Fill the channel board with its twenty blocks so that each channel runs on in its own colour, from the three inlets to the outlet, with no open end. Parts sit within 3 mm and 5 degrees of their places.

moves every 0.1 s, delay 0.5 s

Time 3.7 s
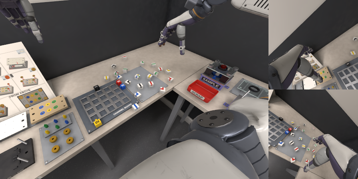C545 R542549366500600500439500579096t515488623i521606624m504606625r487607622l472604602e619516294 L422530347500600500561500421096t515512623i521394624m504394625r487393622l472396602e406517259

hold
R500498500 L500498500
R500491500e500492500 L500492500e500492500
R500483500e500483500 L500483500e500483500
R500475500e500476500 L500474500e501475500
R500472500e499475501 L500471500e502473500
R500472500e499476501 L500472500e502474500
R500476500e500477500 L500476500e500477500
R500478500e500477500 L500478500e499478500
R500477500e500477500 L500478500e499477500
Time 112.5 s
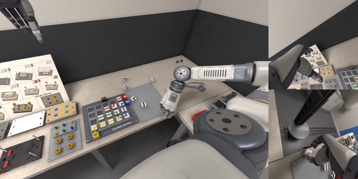C545 R548625334491598518461513409039t515520625i524574626m507573626r490540566l479539559e620542308 L422530347500600500561500421096t515512623i521394624m504394625r487393622l472396602e406517259

R499512502500500499500m500496500
R500507501t500503500i500496500m500495500r500500501l500500501
R500503500t500504500i500495500m500495500
Rt500499500i500495500m500498500
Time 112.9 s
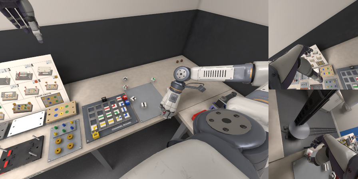C545 R548626334492598519461514409038t515521625i524573626m507573626r490540566l479539559e619543309 L422530347500600500561500421096t515512623i521394624m504394625r487393622l472396602e406517259

Rt500502500i500499500r500500499
Rt501508498i499499499m500498499r500500497l501501498
Rt501510498l501500497
Ri499496499m500496499r500500497l501500497
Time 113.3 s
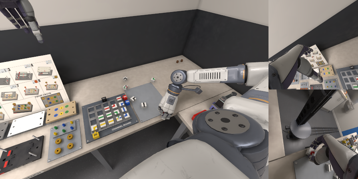C545 R547631335494598519462515409027t515526624i524567625m506568625r490540567l479539560e618544312 L422530347500600500561500421096t515512623i521394624m504394625r487393622l472396602e406517259

R500492500r500500497l500500497
R500479500r500500497
R496469501499505500500r500500497l500500498e506499490
R488467503499513500500r500500497l501501498
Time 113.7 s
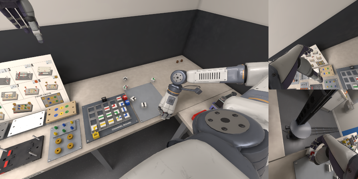C545 R547631335494598519462515409025t515526625i524566626m506566625r490540565l479539560e618544312 L422530347500600500561500421096t515512623i521394624m504394625r487393622l472396602e406517259

R477475506498522500500
R469487509497528499500
R462497511497530500500i500496499r500501499l500501498
R461500512497530500500
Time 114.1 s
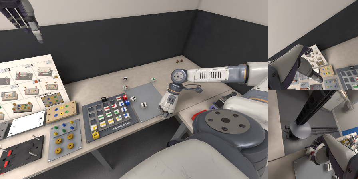C545 R547628335494598519462515409024t515527624i523566625m506566626r490540562l479539556e618544311 L422530347500600500561500421096t515512623i521394624m504394625r487393622l472396602e406517259

R461500511498530501500
R461500510498531501500r500501499
R461500510498531502500
R461500511498531502500
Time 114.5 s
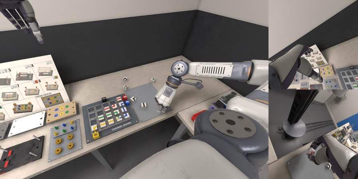C545 R540619337499598517441513421024t515527624i523566625m506566626r490540559l479540554e618545311 L422530347500600500561500421096t515512623i521394624m504394625r487393622l472396602e405517259

R462500512498531502500
R462500512498532502500
R462499511499531502500
R462499510499531502500
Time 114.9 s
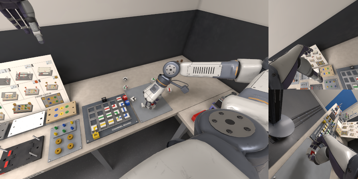C545 R525619341505599513414511450024t515527624i524566625m506566626r490541558l479541552e614548318 L422530347500600500561500421096t515512623i521394624m504394625r487393622l472396602e405517259

R462500510499531502500
R462500511499531503500
R462500511499531503500e465512525
R462500511500532503500e461513525
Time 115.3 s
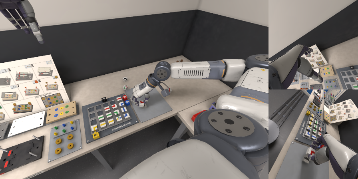C545 R511619345507599508401508488024t515527624i524566625m506566626r490542558l479541552e608552325 L422530347500600500561500421096t515512623i521394624m504394625r487393622l472396602e405517259

R462501512500532503500
R462503511500531503500
R463506510500531503500
R466508509501531503500
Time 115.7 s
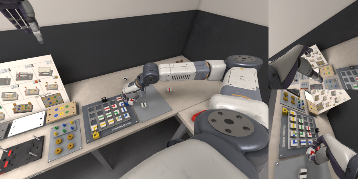C545 R496619349507600503404506528024t515527624i524566625m506566626r490542558l479541552e598557334 L422530347500600500561500421096t515512623i521394624m504394625r487393622l472396602e405517259

R472509508501529502500
R479509506501525502500
R487506503501517502500
R495504501501509501500
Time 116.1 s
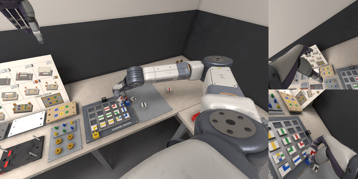C545 R481619353504600500423503564024t515527624i524566625m506566626r490542558l479541552e582563343 L422530347500600500561500421096t515512623i521394624m504394625r487393622l472396602e405517259

hold
hold
hold
hold
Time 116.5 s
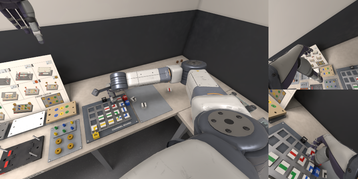C545 R470622356501600500452501588024t515527624i524566625m506566626r490542558l479541552e565570348 L422530347500600500561500421096t515512623i521394624m504394625r487393622l472396602e406517259

hold
hold
R500499499
hold
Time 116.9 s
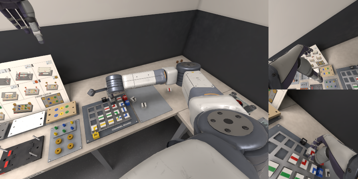C545 R469624356500600501459500591024t515527624i524566625m506566626r490542558l479541552e562572348 L422530347500600500561500421096t515512623i521394624m504394625r487393622l472396602e405517259

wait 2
R500508500500501500500
R500515499e498502500
R500517499500501500500e498505499
R500513500e499504499
R501508500
R501505500t500505499i500497499
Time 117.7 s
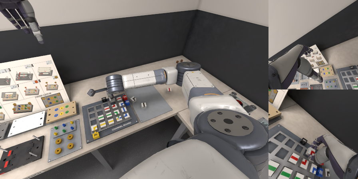C545 R469623356500600501459499591024t515527624i524566625m506566626r490542558l479541552e562572348 L422530347500600500561500421096t515512623i521394624m504394625r487393622l472396602e405517259

R500502500t500502500i500499500m500499500
R500500500t500499500i500501500m500501500
Rt500497500i500503500m500503500
Rt500497500i500503500m500503500
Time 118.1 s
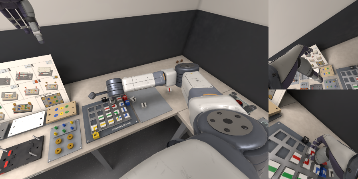C545 R469628356500600501460499592024t515527624i524566625m506566626r490542558l479541552e561574348 L422530347500600500561500421096t515512623i521394624m504394625r487393622l472396602e405517259

hold
hold
Rt500497500
R500494500
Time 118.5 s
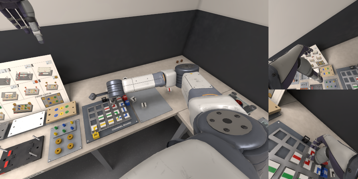C545 R469630356500600501460499592026t515526625i524566626m506567626r490542558l479541552e561574347 L422530347500600500561500421096t515512623i521394624m504394625r487393622l472396602e405517259

R500483500t500496500
R506475502500502500500t500493500i500504500m500504500r500500502l500499502
R517474505500504500500t500497500r500500504l500499504
R532481509500506500500t500499500r500499503l500499503
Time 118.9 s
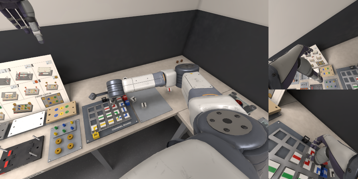C545 R469629356500600501460499592029t515525624i524569626m506570626r490542558l479541552e561574347 L422530347500600500561500421096t515512623i521394624m504394625r487393622l472396602e405517259

R546490513500507500500m500501499l501498503
R555498516500507500500r500500502l501498503e550485485
R557500516500507500500r500500502e552480482
R558500517500508500500
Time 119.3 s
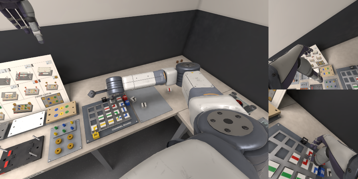C545 R469624356500600500461500592034t515521624i524570626m506571626r490542558l479541552e562572348 L422530347500600500561500421096t515512623i521394624m504394625r487393622l472396602e405517259

R557500516500508500500r500500502l500501501
R557501517499508499500
R557500516499508499500r500500502l500501501
R557500517500508500500l500500501
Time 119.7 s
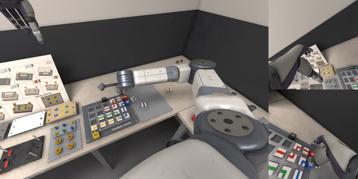C545 R485619361500600501469499595038t515520624i524573626m506573625r490541562l479538557e576567345 L422530347500600500561500421096t515512623i521394624m504394625r487393622l472396602e405517259

R557499516500508500500r500499501
R557500516500507500500r500499501
R557500516500508500500
R557501517500508500500
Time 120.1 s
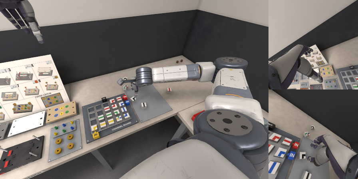C545 R507619367500600500479500598038t515520624i524573626m506574625r490541564l479539558e595560336 L422530347500600500561500421096t515512623i521394624m504394625r487393622l472396602e405517259

R557501517500508500500
R555504516500508500500
R551509515500508500500e513490479
R542513512500507500500
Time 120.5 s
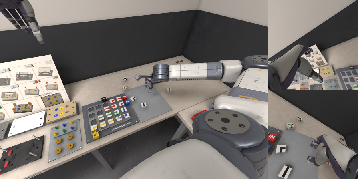C545 R528619374500600500489500599038t515520624i524573626m506574625r490540566l479539559e609551324 L422530347500600500561500421096t515512623i521394624m504394625r487393622l472396602e405517259

R531515509500506500500
R519513505500504499500
R508507503
hold
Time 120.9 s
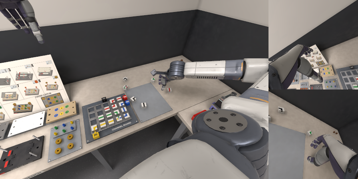C545 R550620380500600500500500600038t515520624i524573626m506574625r490540566l479539559e617543313 L422530347500600500561500421096t515512623i521394624m504394625r487393622l472396602e405517259

hold
hold
R500509500i499499500
R500518500t500505500i499497500m500498500r500500499l500500499
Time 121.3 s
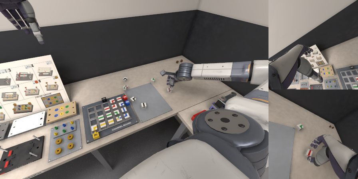C545 R563625384500600500508500600038t515520624i524573626m506574625r490540566l479539559e619542309 L422531347500600500561500421096t515512623i521394624m504394625r487393622l472396602e405517259

R500520500i500495500m500496500r499500500l500501500
R500514501i500494500m500496500
R500507500t500504500i500494500m500496500r500500501l500500501
Rt500504500i500494500m500496500
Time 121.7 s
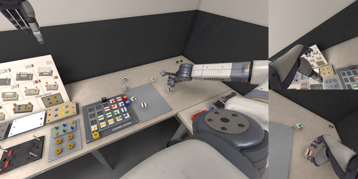C545 R564626384500600500508500600038t515520624i524573626m506574625r490540566l479539559e619542310 L422531347500600500561500421096t515512623i521394624m504394625r487393622l472396602e405517259

Ri500497500m500496500
Rt500499500i500499499m500496500
Rt500501500i500497499m500501500
Rt501506499i500495499m500499500r500500499l501500499
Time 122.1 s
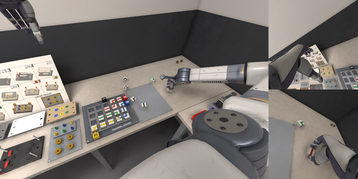C545 R564632384500600500508500600029t515525624i524567626m506570625r490540566l478540559e618544312 L422531347500600500561500421096t515512623i521394624m504394625r487393622l472396602e405517259

Rt501510498i499495499m500498499r500500497l501500497
R500492500
R500479500i499495499r500500497l501500497
R494468498500496500500r500500497l500500497
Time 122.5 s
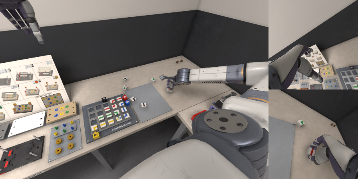C545 R564633384500600500508500600026t515525625i524565626m506566625r490540566l478539560e617544312 L422531347500600500561500421096t515512623i521394624m504394625r487393622l472396602e405517259

R484467493500488500500r500500497
R469474487500480500500r500500497l500500498
R457485482500475500500
R449494479500473500500r500501498l500501498
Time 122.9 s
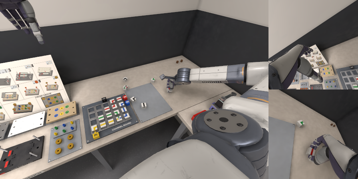C545 R564631384500600500508500600024t515526624i524565626m507566625r490540564l479539557e618544312 L422531347500600500561500421096t515512623i521394624m504394625r487393622l472396602e405517259

R446498478500473501500
R446500477500473501500
R445500477500473500500r499501499l500501499
R446500477500473500500
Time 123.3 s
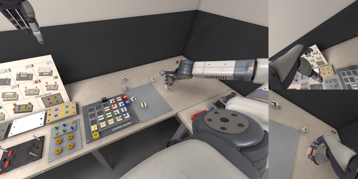C545 R556620381500600500491500600024t515526624i524565626m507566625r490540560l479539554e619541308 L422530347500600500561500421096t515512623i521394624m504394625r487393622l472396602e405517259

R446500478499473500500
R446500478499473501500r500502499
R446500477500473501500
R446500477500472501500
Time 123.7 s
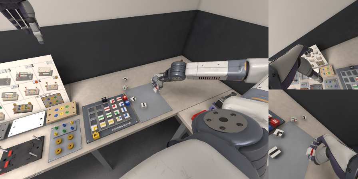C545 R536619372500600500456500590024t515526624i524565626m507566625r491540559l479540553e617543312 L422531347500600500561500421096t515512623i521394624m504394625r487393622l472396602e405517259

R446500477500472500500
R446500478500473500500
R446500478500474500500e463519529
R446500477500473500500
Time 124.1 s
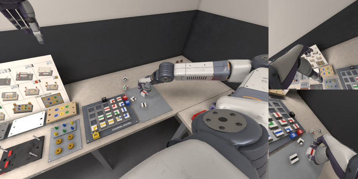C545 R515619363500600500427500568024t515526624i524565626m507566625r490542557l478541552e611549322 L422531347500600500561500421096t515512623i521394624m504394625r487393622l472396602e405517259

R446500477500473500500
R446501477500473500500
R446501478500473500500
R449503479500473500500
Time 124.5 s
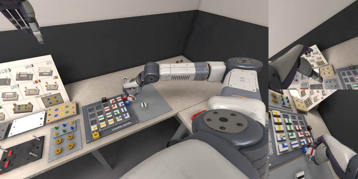C545 R494619354500600500407500538024t515526624i524565626m507566625r490543557l478541552e600558332 L422531347500600500561500421096t515512623i521394624m504394625r487393622l472396602e405517259

R452507480500473501500
R460510483500475501500
R471511487500479500500e463508506
R483509492500485500500
